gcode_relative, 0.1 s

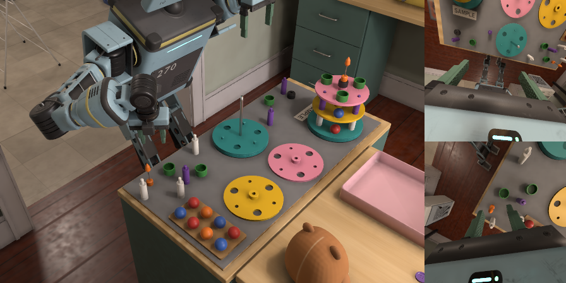R 401 -361 184, -17 18 -97, 71 70 1, 48. L 426 74 396, 0 0 -100, 0 -100 0, 110. Base. Camera 1229 -957 1022, -53 55 -65, 72 69 -1

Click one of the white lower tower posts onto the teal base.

T1 G91 G1 X7.1 Y-16.1 Z-9.1 A0.0 B0.0 C0.0 S31.9
